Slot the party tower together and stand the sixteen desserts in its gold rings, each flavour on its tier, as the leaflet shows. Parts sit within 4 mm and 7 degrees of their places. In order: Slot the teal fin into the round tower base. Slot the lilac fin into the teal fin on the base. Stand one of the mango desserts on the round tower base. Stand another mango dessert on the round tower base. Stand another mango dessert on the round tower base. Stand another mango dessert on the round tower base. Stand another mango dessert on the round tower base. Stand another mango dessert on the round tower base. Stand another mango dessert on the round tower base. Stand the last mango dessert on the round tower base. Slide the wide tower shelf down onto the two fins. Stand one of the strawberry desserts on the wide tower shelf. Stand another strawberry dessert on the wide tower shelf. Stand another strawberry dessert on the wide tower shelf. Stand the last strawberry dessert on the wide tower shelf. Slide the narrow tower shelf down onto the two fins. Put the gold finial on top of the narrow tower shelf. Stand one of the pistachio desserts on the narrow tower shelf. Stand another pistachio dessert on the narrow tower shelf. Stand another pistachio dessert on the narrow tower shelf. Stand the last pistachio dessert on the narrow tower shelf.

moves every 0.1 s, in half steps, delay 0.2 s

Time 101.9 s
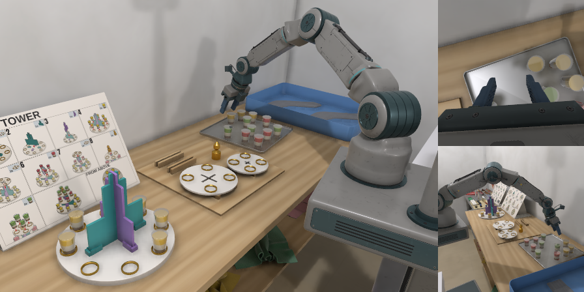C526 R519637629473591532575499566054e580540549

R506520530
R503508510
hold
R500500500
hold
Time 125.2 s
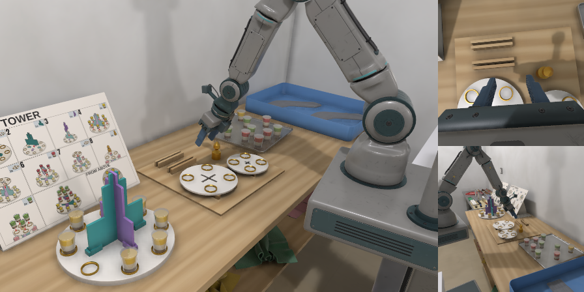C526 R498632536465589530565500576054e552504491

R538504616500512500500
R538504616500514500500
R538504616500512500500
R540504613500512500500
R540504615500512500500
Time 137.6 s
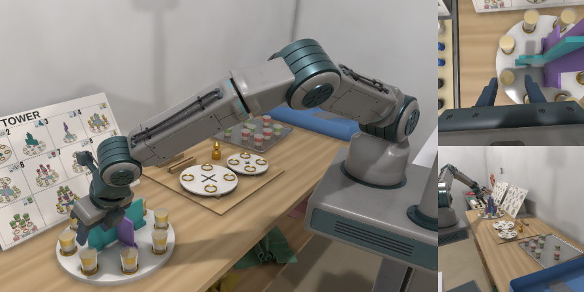C526 R443631411466591524560501580048e540541409

R582488579489504485500
R565504602491504487500e510440555
R558510608493502488500
R552514609493502490500
R546516611493502490500
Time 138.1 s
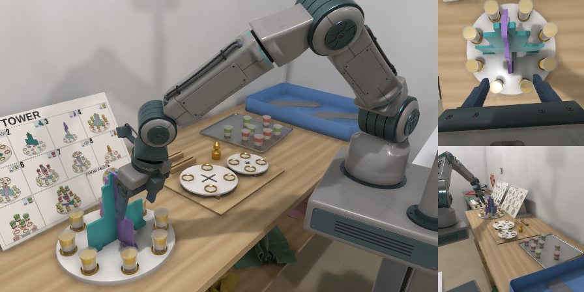C526 R463626428477596517561501579079e548519419

R542516613495502492500
R540518611495502492500
R538520612495502492500
R536520614493502492500
R536522614493502492500
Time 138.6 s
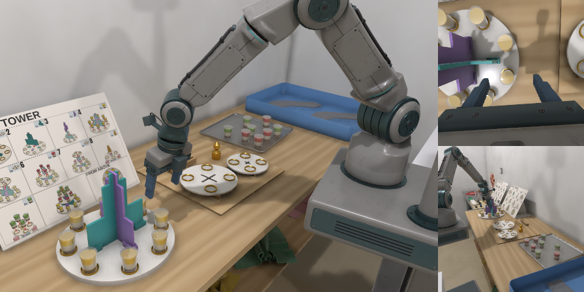C526 R474630455484598512562500578079e546511436

R536522614493502492500
R534522614493500492500
R536520612493500490500
R536520612493502490500
R536520612493502490500
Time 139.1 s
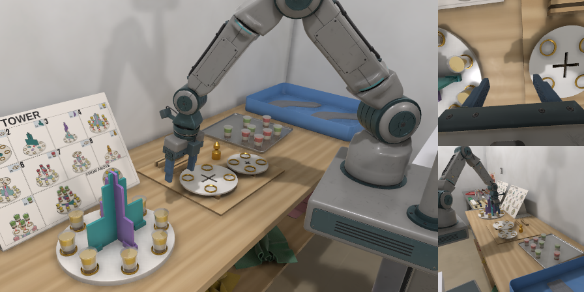C526 R483635483490599507563501578079e541509458

R536524612493502492500
R536526608493502492500
R528532584495502492500
R518534555495502492500
R508524526e485522517
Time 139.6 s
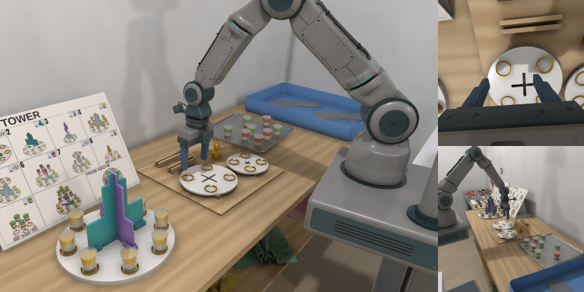C526 R491641511497600502564501577079e539513479

R503510510
hold
hold
hold
hold
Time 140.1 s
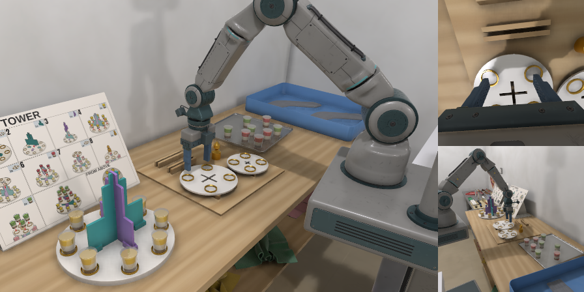C526 R493645516500600500565500576079e536517485

hold
hold
R500500498
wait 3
R502514502500498500500
R504528502
R504536502498498500500
R502532500
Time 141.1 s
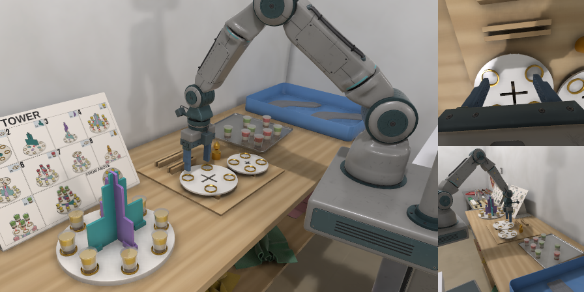C526 R493646515500600500564500577079e536517485

R500520500
R498508500
hold
R502500500500500500482
hold
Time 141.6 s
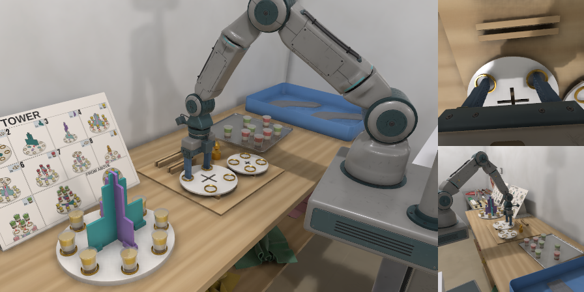C526 R493652516500600499564501577079e534521487

hold
hold
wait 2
R493472492500500500490
R487444483
R469418462
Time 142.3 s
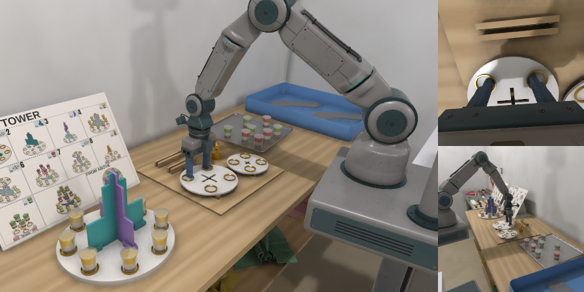C526 R493652515500600499564501577067e534521487

R460410445
R447406434
R447408432500502500500
R447410432
R447410432
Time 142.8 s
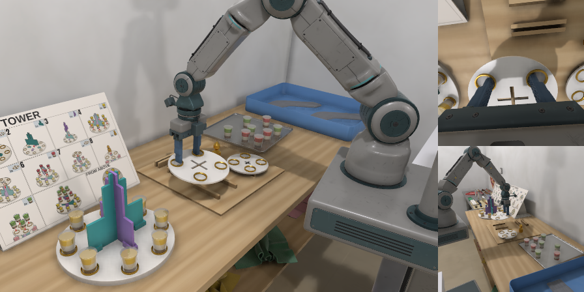C526 R484631504500600500564501577067e539512476

R445414428
R443420424
R440430418
R436438416500502500500
R432450411
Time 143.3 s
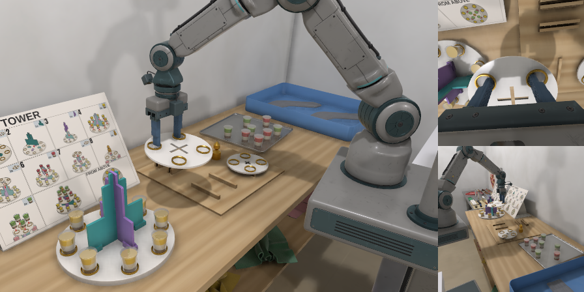C526 R471610486500600500564501577067e543507465

R427462407
R427480403
R427494401
R427504401
R427508405
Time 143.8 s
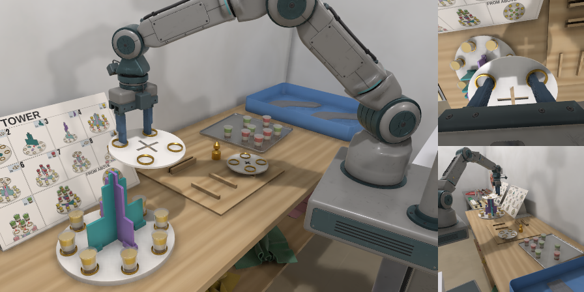C526 R453601463500600500565500576067e538513456

R443520424
R460528447500502502500
R482520473
R493506492
hold
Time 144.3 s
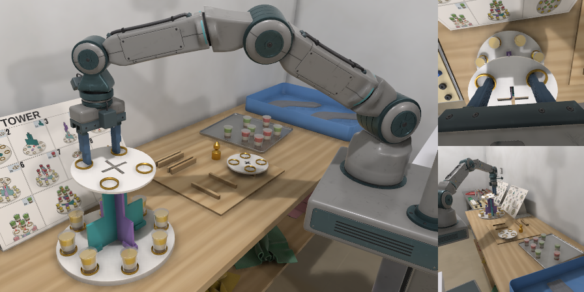C526 R439605444500600500566500575067e526531448

hold
hold
R500502500491498491500
R502506500485498483500
R500512504487500485500
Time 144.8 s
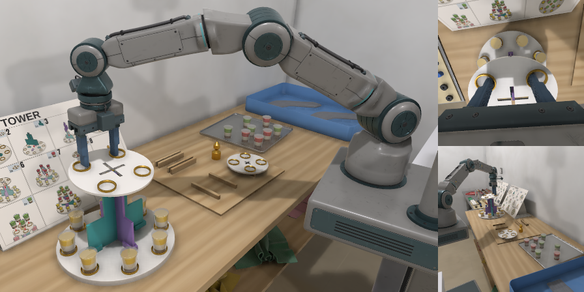C526 R439605443499600500566501575067e526532448

R502512502
R502510500
R502510500
hold
hold
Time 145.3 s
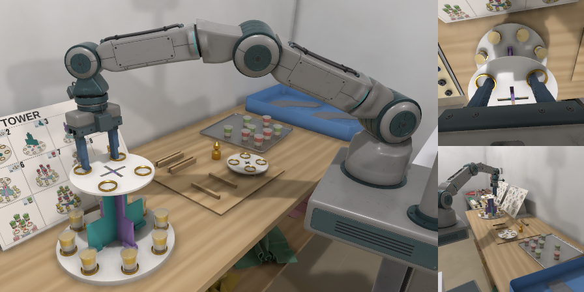C526 R439608443507599493566501576067e522539452

hold
hold
hold
R500516500
R500532500
R500538500500500498500
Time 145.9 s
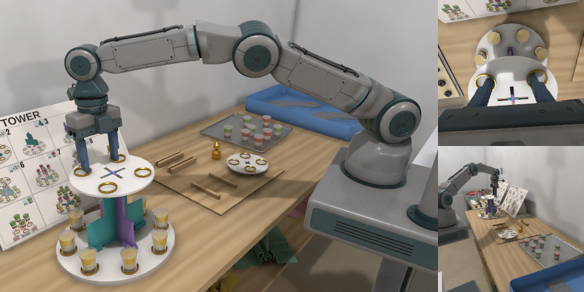C526 R439609444507599493566501576067e522539452

R500526500
R502512502
hold
hold
hold
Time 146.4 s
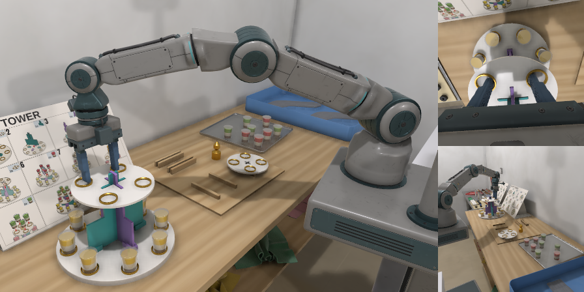C526 R439615444508599493566500576067e521542451

R500518500
R500540500
R502560500
R502562500e493526490
R502558500
R500548500
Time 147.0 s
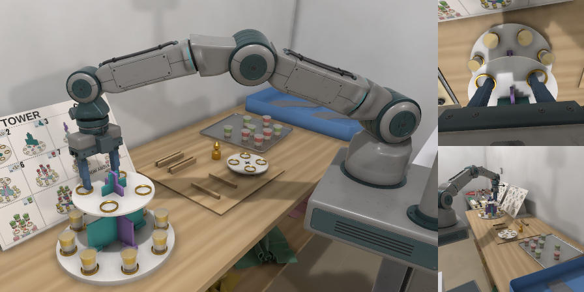C526 R439622444508599493566500575067e520544451

R500536500
R500522502
R502512500
hold
hold
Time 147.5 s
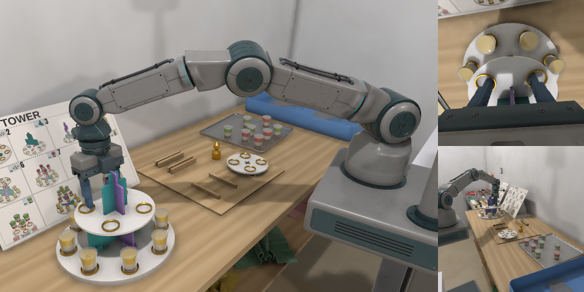C526 R439634444508599493566500575067e518550450

R500502500502500500510
hold
hold
hold
hold
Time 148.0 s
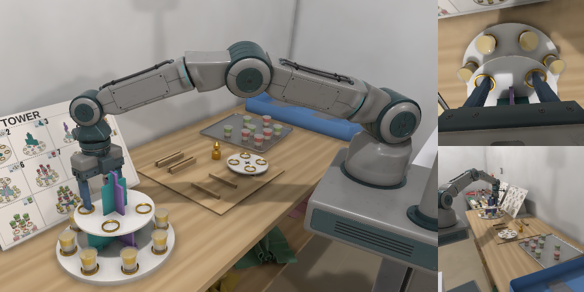C526 R439634444508599493566500575076e518550450

hold
R502472504500498500500
R509444513
R527434546500498502500
R550452579502500502500
R561478600502500502500
R566498606502498500477
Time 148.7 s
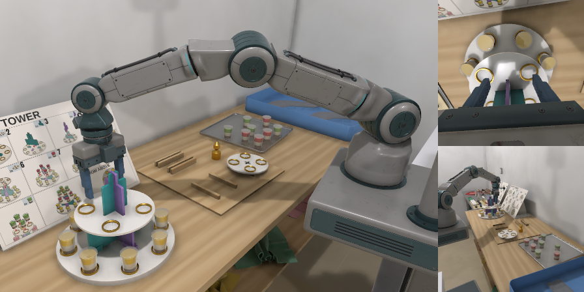C526 R441626447507599493565501576077e521542451

R566510608502498500500
R566512608
R566510606
R566512606502498502500
R567512604
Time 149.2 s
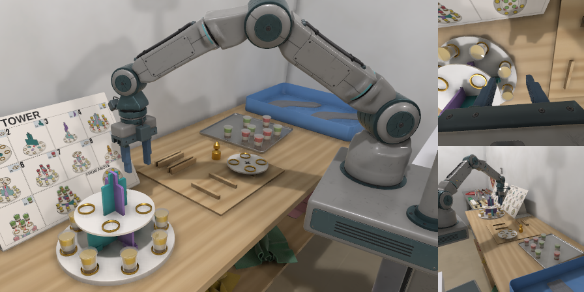C526 R457624473506600495564500577054e529524461

R569512603
R569510603e521476545
R571512603502498500500
R573512599502498502500
R575512597
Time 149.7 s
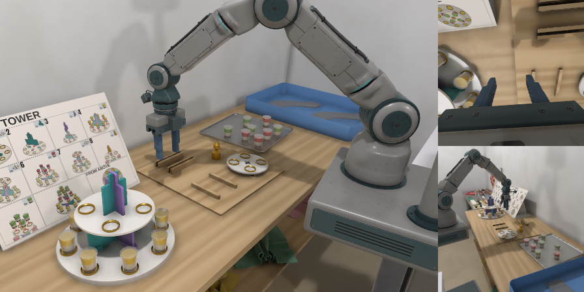C526 R473627499505600495563500577054e535516474

R577510599
R577512597502498500500
R579512595502498502500
R581512593
R585510594
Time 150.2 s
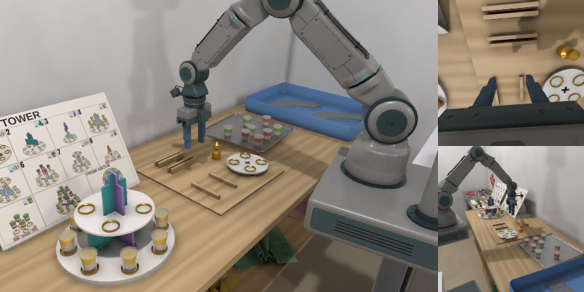C526 R492630523504600497562500578054e541512487

R585512592502498500500
R584512590
R584512588502498502500
R588512588
R588512588e536508556
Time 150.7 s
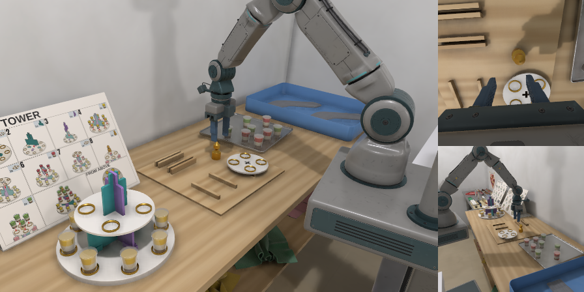C526 R512634547503600498561500579054e549511502

R588512588502498502500e536512554
R586512586
R588512586
R584516584
R567524568502498502500
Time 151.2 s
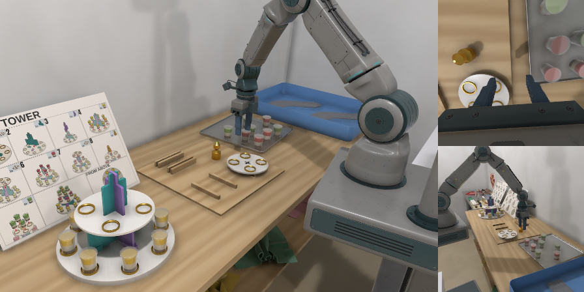C526 R534637569501600499560500580054e559513516

R547532545
R522522523
hold
hold
R500500498
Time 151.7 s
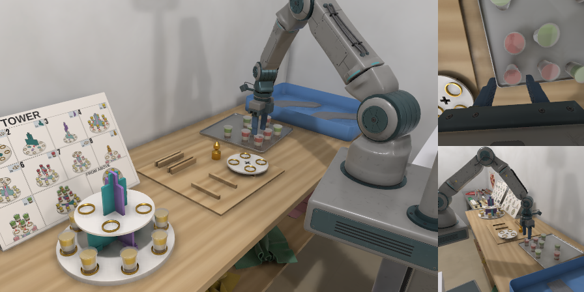C526 R548642583500600500559500580054e566518528

hold
R502510500
R504524498
R506538498
R504540498
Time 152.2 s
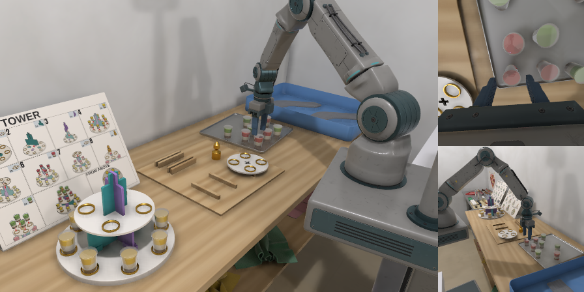C526 R548643584500600500559500580054e566519528

R502530500
R500514500
R500504500
hold
R500500500500500500482
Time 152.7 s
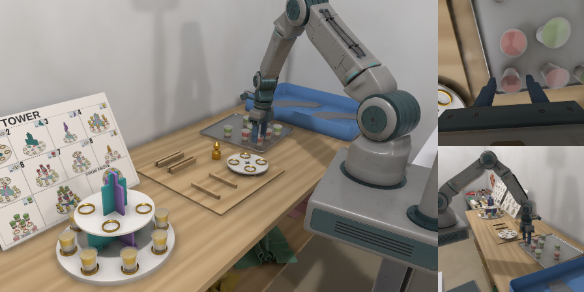C526 R549651583500600500559500580054e565523531

hold
hold
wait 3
R498470496500498500495
R493444486
R475434458500496500500
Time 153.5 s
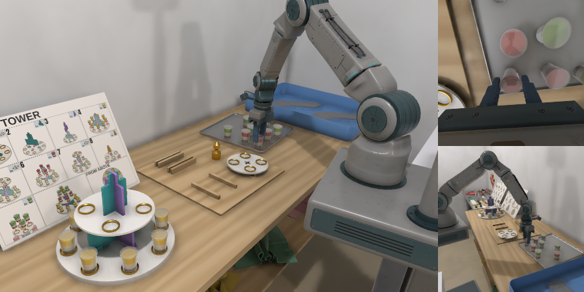C526 R549651583500600500559500580038e565523531

R457452425500494498500
R441468406500492498500
R439478400500492500500
R441482400498492500504
R441484400498492500500
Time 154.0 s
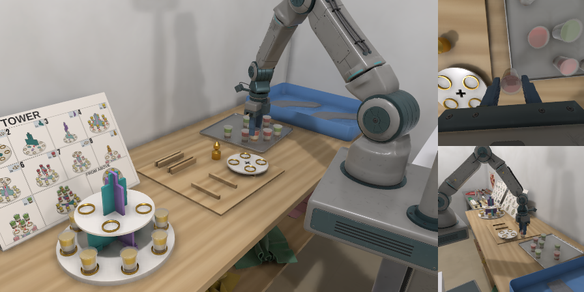C526 R542639571500600501556499583038e563512519

R439484398500492500500
R439484398500492500500
R441484400500492500500
R441484400498492500500
R439484398498494500500e479486433
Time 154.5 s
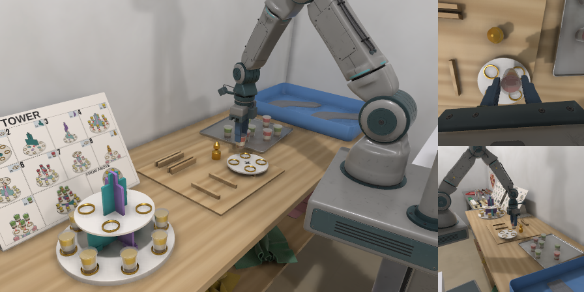C526 R527635545500600501550499587037e558505503

R439484398500494500500
R439484398500492500500
R441484400500492502500
R441484400498492502500
R441484398500492500500
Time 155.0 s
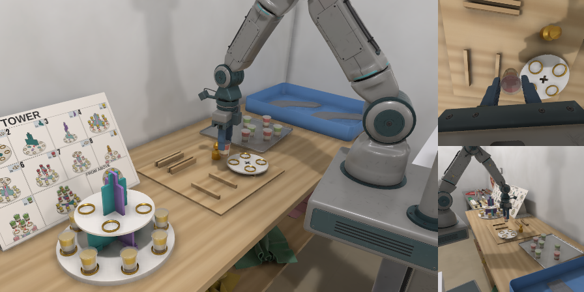C526 R512631520501600500545499590037e553502486

R439482398500492500500
R439482398500492500500
R441484400498494500500
R441484400500494500500
R439484400500492500500
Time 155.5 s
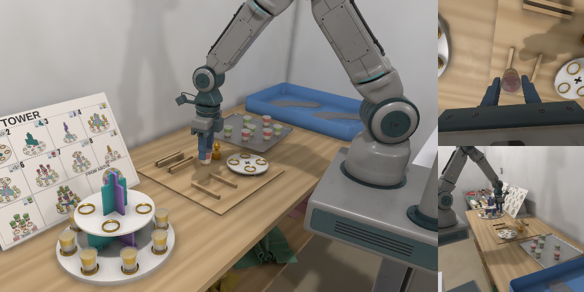C526 R498626494500600500538500592037e550501472

R441484398500492500500
R441484398498492502500
R441484398498492502500
R441484400500492500500e480524447
R439484400500494500500
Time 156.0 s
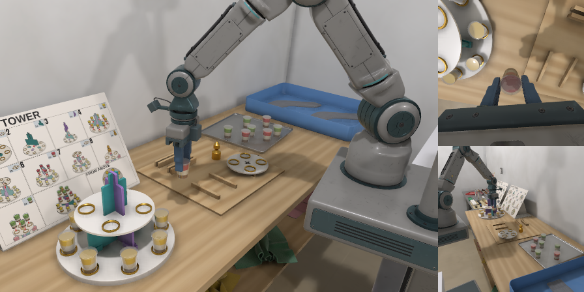C526 R483623469500600500533500595037e547504460

R439486398500494500500
R443490402500492502500
R457504423500492502500
R470516446500494500500
R484514475
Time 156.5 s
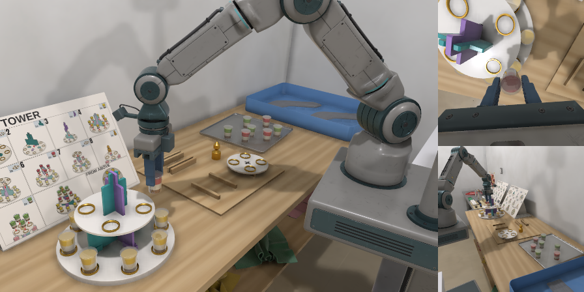C526 R468619444500600500527500596037e541512447

R493506490
hold
hold
hold
R500510504
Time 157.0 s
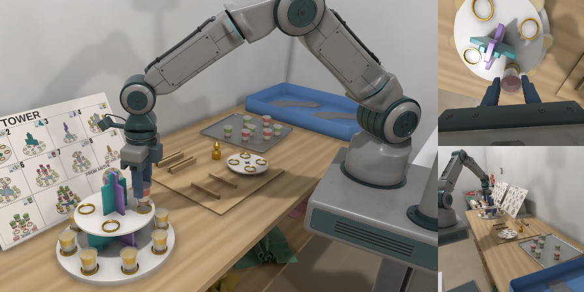C526 R464621436500600500524500597037e538516444

R500522506
R502530504
R500528502
R502516500
hold
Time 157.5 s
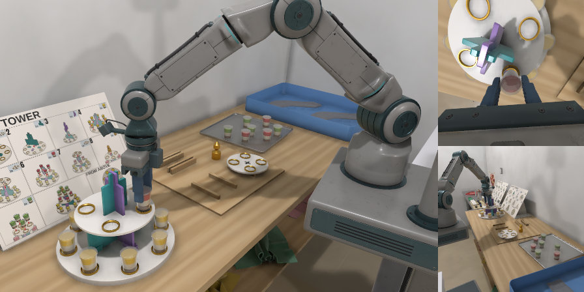C526 R464626437500600500524500597037e537517444

R500502500
hold
hold
R500502500500500500511
hold
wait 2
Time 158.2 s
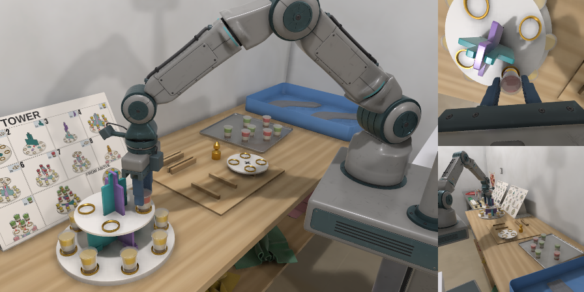C526 R464627437500600500524500597037e536518444

hold
hold
R500468502
R505438508
R519424537500506502500
R535442570500512500500
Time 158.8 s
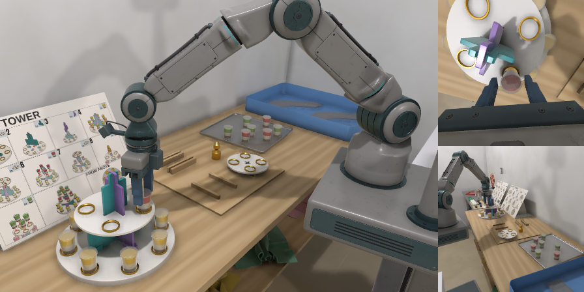C526 R464623437500600500524500597048e536518444

R545472599500516500500
R550500609500518498506
R552516611500518498500
R552518611500518500500
R554518611500518500500
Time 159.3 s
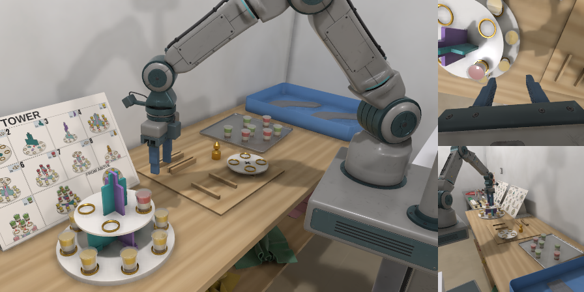C526 R474615457500600500535500594054e545507453

R554518613500520500500e511486539
R552520611500520500500
R552520611500518500500
R554520611500518500500
R554518611500518500500
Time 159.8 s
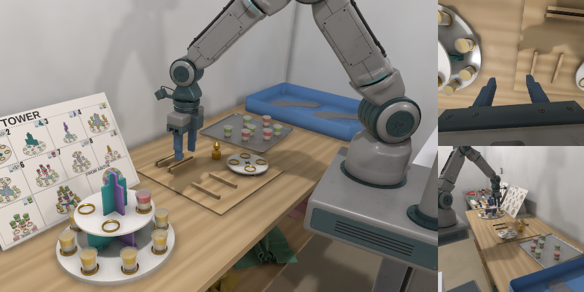C526 R486620485500600500550500587054e548502464

R552518611500518500500
R554518611500518498500
R554520611500518498500
R554520611502518500500
R552520611502520500500
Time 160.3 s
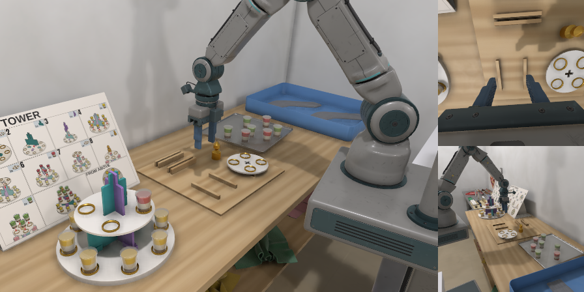C526 R499625512500600499563500578054e549502477

R554520611500520500500
R552520611500518500500
R554518611500518500500
R554518609500518500500e502528560
R554518609500518500500
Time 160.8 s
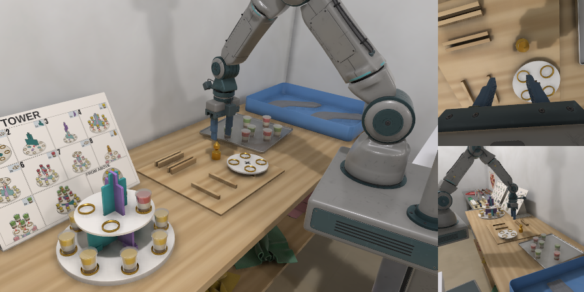C526 R512630540500600500574500567054e550506493

R552520609502518500500
R552518611502518500500
R554518611500518500500
R554520611500518500500
R554522609500518500500
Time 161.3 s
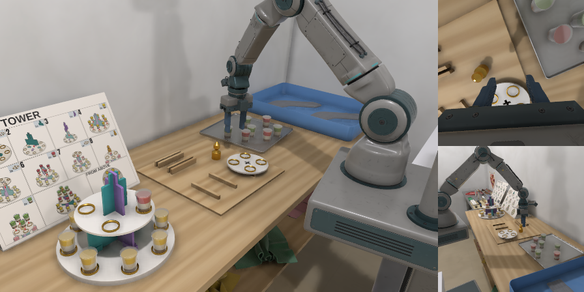C526 R525634568500600500584500554054e552514509

R549524605502518500500
R540528583502514500500
R526534556502510500500
R512524527
R503510508500502500500
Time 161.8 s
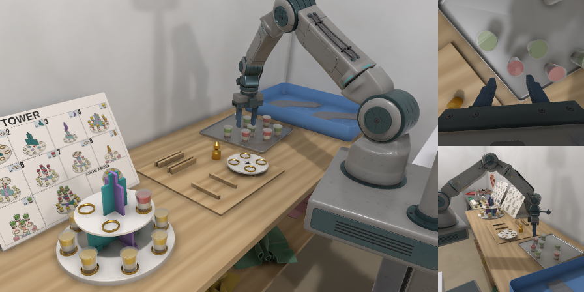C526 R537641592500600499591500542054e555526526

R500500500
hold
hold
R498516502502500500500
R498532504
R498542502
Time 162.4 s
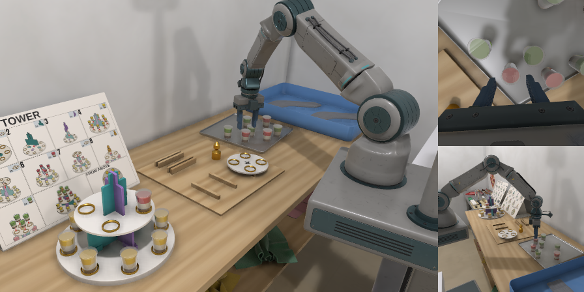C526 R537643594500600499592500540054e556529529

R500534502
R500520500
hold
hold
R500500498500500500482
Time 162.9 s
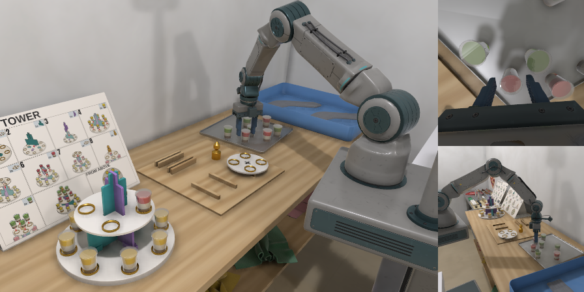C526 R537651595500600500592500540054e555534531

hold
hold
hold
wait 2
R498472496500500500495
R493442488
